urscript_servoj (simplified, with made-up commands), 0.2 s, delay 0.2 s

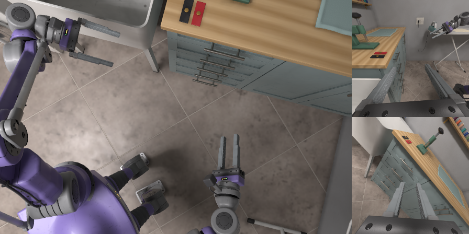R joints -11 6 135 56 42 69, 455 52 215, 57 68 -46, 77 -25 59, 31. L joints 69 24 135 74 109 84, 292 457 237, 68 -64 -35, -66 -74 7, 80. Torso joints 287. Camera 325 162 1036, 3 4 -100, 86 -51 1
right: servoj([-0.1858, 0.1134, 2.3540, 0.9690, 0.7344, 1.2068])
right: rq_move(156)
left: servoj([1.1960, 0.4274, 2.3574, 1.2974, 1.9105, 1.4586])
left: rq_move(0)
set_torso([0.287])

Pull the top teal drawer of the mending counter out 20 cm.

right: servoj([-0.3603, 0.3171, 2.3302, 0.7068, 0.6425, 1.2201])
